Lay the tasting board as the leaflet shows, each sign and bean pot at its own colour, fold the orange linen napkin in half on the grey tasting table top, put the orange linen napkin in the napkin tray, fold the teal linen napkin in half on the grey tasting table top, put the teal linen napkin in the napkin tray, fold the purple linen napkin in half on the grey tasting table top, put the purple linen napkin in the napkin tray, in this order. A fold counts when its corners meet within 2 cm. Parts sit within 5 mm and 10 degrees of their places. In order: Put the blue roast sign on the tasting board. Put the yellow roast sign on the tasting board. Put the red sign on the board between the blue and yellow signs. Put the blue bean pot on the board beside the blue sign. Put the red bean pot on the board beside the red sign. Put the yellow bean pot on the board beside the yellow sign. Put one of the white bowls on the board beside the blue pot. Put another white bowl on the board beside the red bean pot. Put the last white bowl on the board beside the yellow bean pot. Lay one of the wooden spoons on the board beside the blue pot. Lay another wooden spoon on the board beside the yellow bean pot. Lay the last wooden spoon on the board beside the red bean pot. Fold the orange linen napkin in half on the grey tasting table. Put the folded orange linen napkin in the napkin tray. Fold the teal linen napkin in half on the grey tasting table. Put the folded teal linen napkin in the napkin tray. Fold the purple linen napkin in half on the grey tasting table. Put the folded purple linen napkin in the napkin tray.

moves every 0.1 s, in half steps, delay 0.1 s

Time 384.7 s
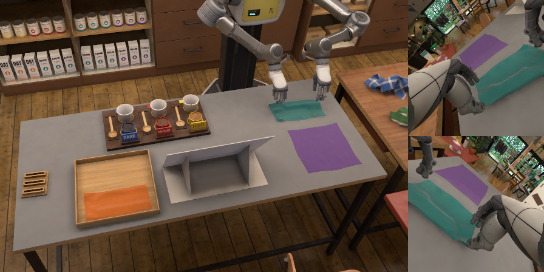C547 R604832622501600498529498404036t513514634i525565636m506566636r489544572e518741667 L653832632500600498485502599053t513484633i525415635m507415635r489457571e714787721

Li501508501m500509501
Li499509500m500511499
Li499510500m500511499
Li499510499m500508499
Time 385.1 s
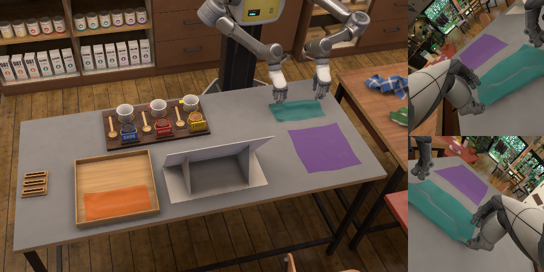C547 R604832622501600498529498404036t513514634i525565636m506566636r489544572e518741667 L653832632500600498485502599042t513486633i526427636m507429636r489457571e714787721

Li499506499
hold
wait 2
R500504503 L498504501
R500510503 L497512500
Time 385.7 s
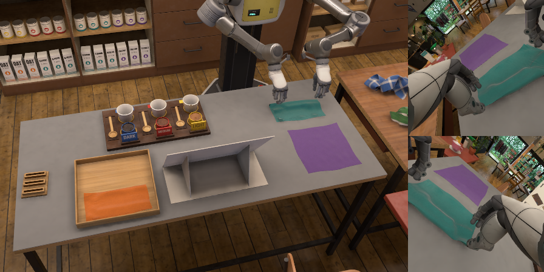C547 R604832622501600498529498404036t513514634i525565636m506566636r489544572e518741667 L653832632500600498485502599035t513486633i525435635m507434635r489457571e714787721

R500518503 L498520497
R501522504 L498524497
R502524506 L498524497
R502522506 L498522497e493510498
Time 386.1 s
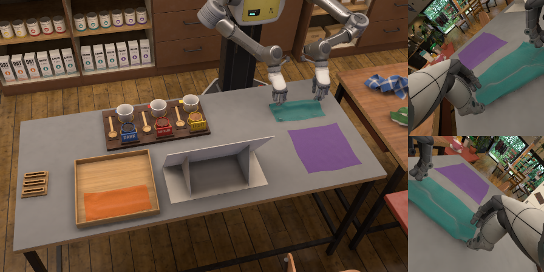C547 R604835623500600498529498404036t513514634i525565636m506566636r489544572e518744666 L652835632500600498485502599035t513486633i525435635m507435635r489457571e713789721

R501520504 L499520498e493510498
R500514503 L499514498e497506500
R500506503497500500500 L498508501e496506498
L498500501
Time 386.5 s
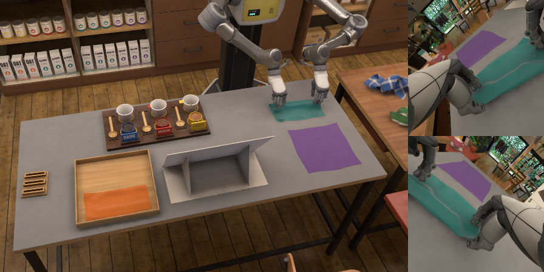C547 R604840623500600499529498404036t513514634i525565636m506566636r489544572e519747665 L652841631500600498485502599035t513486633i525435635m507435635r489457571e712791721

R498498501500500500500
hold
hold
R501504502 L501502502
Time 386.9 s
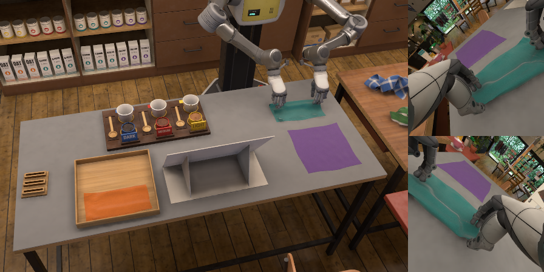C547 R604841623500600498529498404036t513514634i525565636m506566636r489544572e519748665 L652841631500600498485502599035t513486633i525435635m507435635r489457571e712791721

R501508502 L501506502497502500500
R500508503e506504498 L498510501
R500508503 L498510501500500500500
R501508502 L498508501
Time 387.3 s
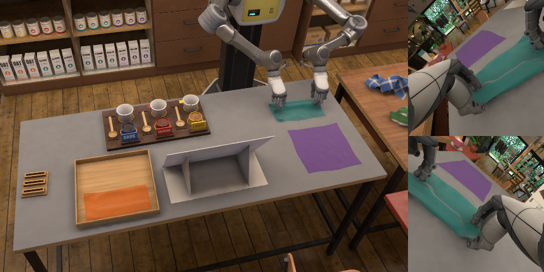C547 R604842623501600498528498404036t513514634i525565636m506566636r489544572e519749665 L652842630500600497486503599035t513486633i525435635m507435635r489457571e712792721

R500510500 L500508500
R498510501 L500510500
R500510503 L500510503
R501508502 L500508503
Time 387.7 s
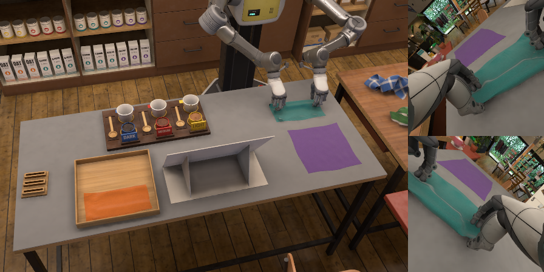C547 R604844623500600498529498404036t513514634i525565636m506566636r489544572e520750665 L652844630500600498485502599035t513486633i525435635m507435635r489457571e711794721

R501506502 L501508502
R498504501
hold
hold
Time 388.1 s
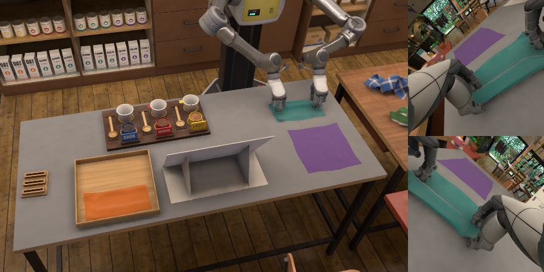C547 R604846623501600498529498404035t513514634i525565636m506565635r489544572e520751665 L652846630500600497485503599035t513487633i525435635m507435635r489457571e711795721

Rt502514500
Rt503521501
hold
hold
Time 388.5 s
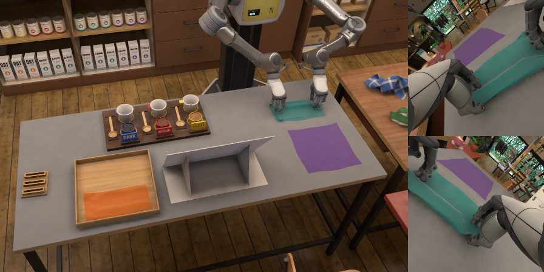C547 R604846623501600498529498404029t513520635i525565636m506566636r489544572e520751665 L652846630500600497485503599035t513487633i525435635m507435635r489457571e711795721

R500506497497500500500 L500502500500500500500
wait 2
Lt500500501
hold
Lt500497501
hold
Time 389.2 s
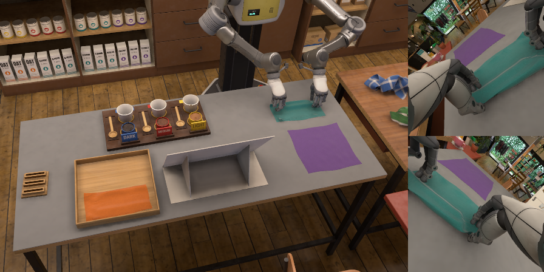C547 R604845623501600498529498404024t514525636i525565636m506566636r489544572e520751665 L652846630500600497485503599035t512487634i525435635m507435635r489457571e711795721

Lt500498501
Lt502487500
L501504502t503479500
hold
hold
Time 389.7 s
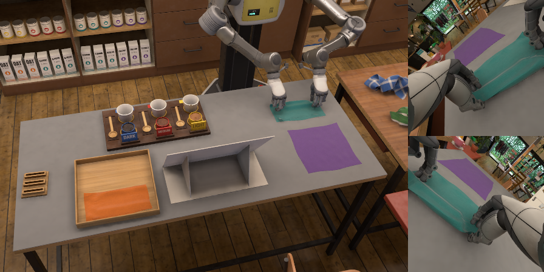C547 R604845623501600498529498404024t514525636i525565636m506566636r489544572e520751665 L652846630500600498485502599030t513481635i525435635m507435635r489457571e711794721

hold
L502506499497500500500
hold
hold
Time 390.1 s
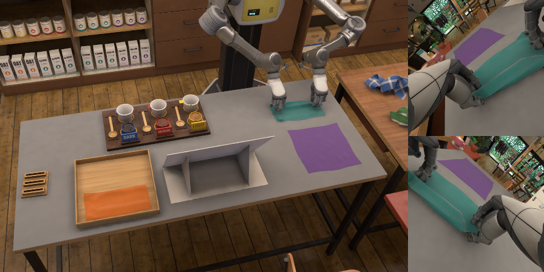C547 R604845623501600498529498404024t514525636i525565636m506566636r489544572e520751665 L652846631500600497486503599022t514473636i525435635m507435635r489457571e711794721

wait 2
R499506498500500500500 L500506497500500500500
R499506498503500500500 L500506497503500500500
R500504497 L500504497503500500500
R500504497501500502500 L502504499503500500500
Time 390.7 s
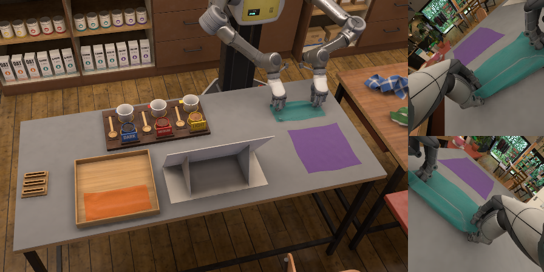C547 R604845623500600500529500404023t514527636i525565636m506566636r489544572e520751665 L652846630500600499486501599022t514473636i525435635m507435635r489457571e711794721

hold
R500502500500500500500 L500502500
hold
Lt501492499
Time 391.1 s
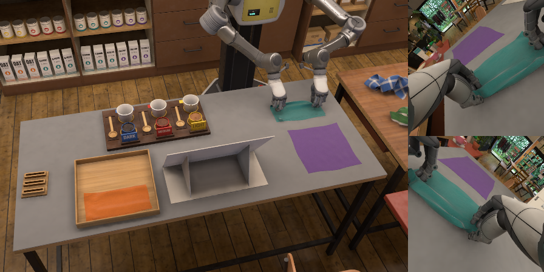C547 R605846623500600501529501404018t515531636i525565636m506565635r489544572e521750665 L652846630500600501486499599018t515469635i525435635m507435635r489457571e711794720

R498502501 Lt502491499
Lt502488498
Lt502488498
Lt502488498
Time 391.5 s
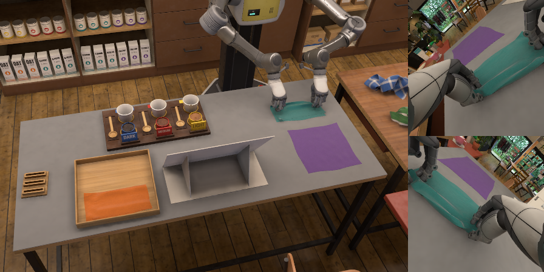C547 R605846623500600501529501404017t515532636i525565636m506565635r489544572e521751665 L652846630500600500486499599011t516463635i525435635m507435635r489457571e711794721

Lt502490498
hold
Lt501496499
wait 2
R498502501503500500500
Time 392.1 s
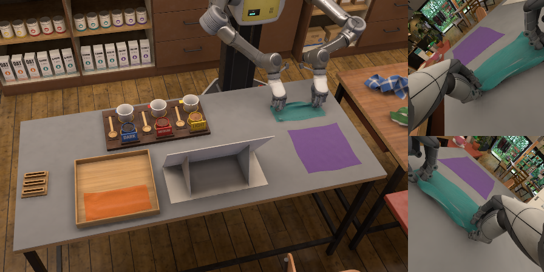C547 R605846623500600501529501404017t515532636i525565636m506565635r489544572e521750665 L652846630500600500486500599004t518455634i525435635m507435635r489457571e711794721

R500500500504500502500
hold
R498500501
hold
